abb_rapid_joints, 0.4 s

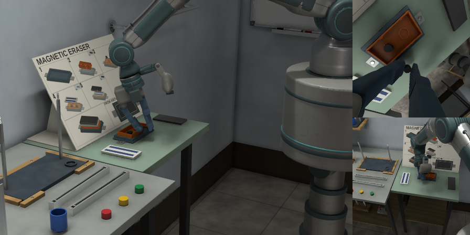R joints -59 63 72 2 63 -87, 333 513 49, -19 -26 -95, -54 -78 32, 16. Torso joints 255. Camera -1017 1556 691, 71 -61 -34, -65 -76 2
MoveAbsJ [-58.8,63.5,72.2,1.7,62.5,-87.2], vmax, fine, tool0;
g_MoveTo 16.0;
Set_torso [255.2];

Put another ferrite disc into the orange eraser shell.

MoveAbsJ [-58.9,64.1,71.0,-10.9,62.3,-112.8], vmax, fine, tool0;
g_MoveTo 12.6;
